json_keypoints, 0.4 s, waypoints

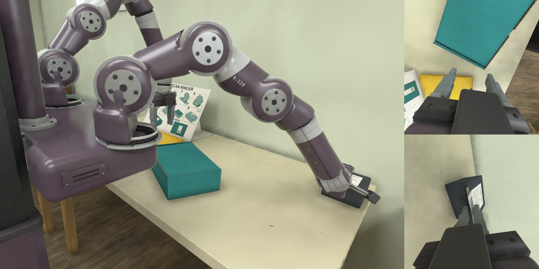R 629 -491 86, 90 1 -43, 43 1 90, 14. L 403 135 176, -3 1 -100, -100 7 3, 70. Base. Camera -195 -612 451, 71 63 -32, 68 -74 5
{"right": {"points": [520.9, -492.3, 136.9, 622.3, -490.8, 70.6, 636.6, -490.5, 101.0]}, "left": {"points": [406.7, 134.5, 296.4, 358.6, 138.4, 177.7, 448.3, 132.2, 175.2]}, "base": [0.0, 0.0, 0.000]}

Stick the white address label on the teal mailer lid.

{"right": {"points": [523.7, -492.6, 138.9, 625.1, -491.3, 72.6, 639.4, -491.0, 103.0]}, "left": {"points": [406.5, 134.3, 296.5, 358.4, 138.3, 177.8, 448.1, 132.1, 175.2]}}
